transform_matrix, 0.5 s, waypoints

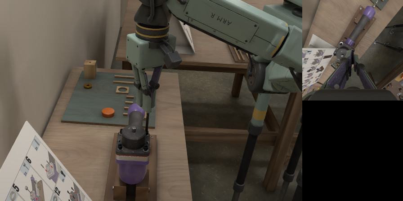R 655 139 259, 0 0 -100, -97 -23 0, 4. Camera 898 758 666, -32 -79 -52, -94 34 6
matrix: 0.229 -0.973 0.004 0.655 -0.973 -0.229 0.003 0.139 -0.002 -0.004 -1.000 0.259; gripper: 0.004

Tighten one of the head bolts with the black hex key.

matrix: -0.731 -0.682 0.005 0.650 -0.682 0.731 0.000 0.141 -0.003 -0.003 -1.000 0.258; gripper: 0.000
